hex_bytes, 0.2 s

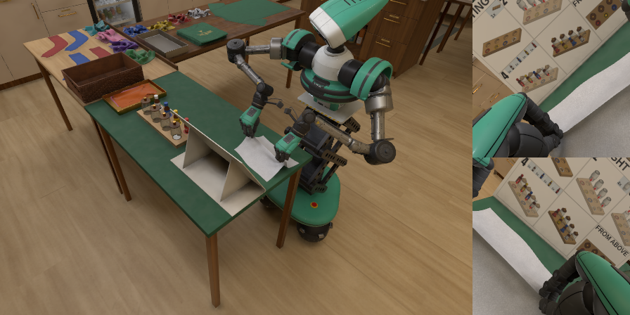R 83 907 1100, 0 100 0, -67 0 -75, 0, tips 16 32 123, 23 45 124, 6 44 124, -10 43 56, -22 42 51. L 208 907 943, 0 100 0, 83 0 56, 0, tips 15 -43 123, 24 -47 125, 6 -43 124, -10 -43 56, -22 -42 51. Base. Camera 1792, 1 69 72, 100 -2 0

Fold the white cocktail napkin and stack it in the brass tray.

800805728800800800FFF80080080080080080080080080080080080080080080080480D72C800800800FFF800800800800800800800800800800800800800800800800800800
